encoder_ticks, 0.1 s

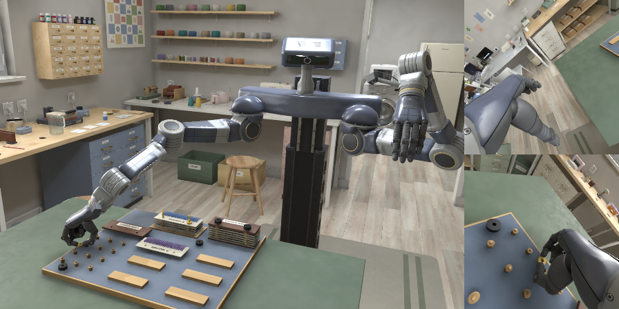R joints 39 87 -112 32 71 -60 74, 651 -537 847, 0 0 -100, 38 -93 0, 4, tips 18 33 106, 19 60 107, 6 43 65, -10 41 58, -21 40 53. L joints 60 99 -32 91 80 -115 26, 444 322 1211, 0 0 -100, -100 0 0, 96, tips 15 12 123, 21 -106 124, 4 -106 125, -13 -107 122, -28 -104 102. Torso joints 518. Base. Camera 1509 270 1482, -90 -34 -29, -36 93 3
2492,3040,770,2414,2857,1362,2886,4,18,33,106,19,60,107,6,43,65,-10,41,58,-21,40,53,2732,3179,1679,3082,2957,735,2347,96,15,12,123,21,-106,124,4,-106,125,-13,-107,122,-28,-104,102,518,0,0,2048

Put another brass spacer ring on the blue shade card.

2549,3091,746,2531,2877,1372,2886,0,19,43,101,20,49,102,6,44,63,-10,42,56,-21,41,51,2732,3178,1681,3083,2956,733,2348,96,15,12,123,21,-106,124,4,-106,125,-13,-107,122,-28,-104,102,518,0,0,2048
